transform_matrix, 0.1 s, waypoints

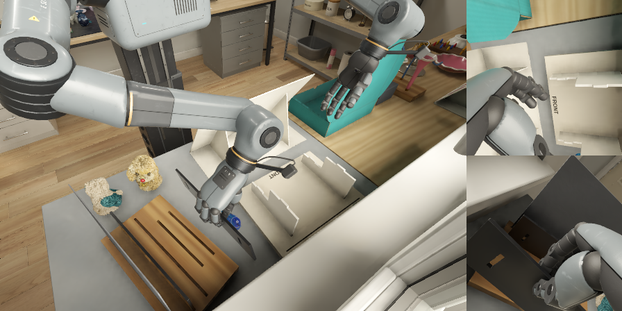R 534 -178 171, -4 -4 -100, 0 -100 4, 0, tips 16 40 123, 24 55 124, 6 56 125, -14 57 120. L 551 224 281, 17 -80 -58, 46 -45 76, 89, tips 17 6 123, 28 -98 125, 6 -100 125, -17 -99 121. Base. Camera 755 -336 665, -51 45 -73, 66 75 0
right matrix: 0.999 0.004 -0.045 0.534 0.002 -0.999 -0.037 -0.178 -0.045 0.037 -0.998 0.171; gripper: 0.000; thumb: 0.016 0.040 0.123; index: 0.024 0.055 0.124; middle: 0.006 0.056 0.125; ring: -0.014 0.057 0.120
left matrix: 0.869 0.464 0.172 0.551 0.399 -0.454 -0.797 0.224 -0.291 0.761 -0.579 0.281; gripper: 0.089; thumb: 0.017 0.006 0.123; index: 0.028 -0.098 0.125; middle: 0.006 -0.100 0.125; ring: -0.017 -0.099 0.121
base: 0.000 0.000 0.000

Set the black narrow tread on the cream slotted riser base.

right matrix: 0.999 -0.026 -0.019 0.544 -0.023 -0.993 0.118 -0.129 -0.022 -0.117 -0.993 0.185; thumb: 0.023 0.078 0.100; index: 0.022 0.032 0.112; middle: 0.006 0.043 0.118; ring: -0.014 0.054 0.119
left matrix: 0.918 0.379 0.121 0.535 0.316 -0.512 -0.799 0.214 -0.241 0.771 -0.589 0.273; gripper: 0.095; thumb: 0.017 0.013 0.122; index: 0.029 -0.106 0.124; middle: 0.006 -0.107 0.125; ring: -0.018 -0.106 0.121
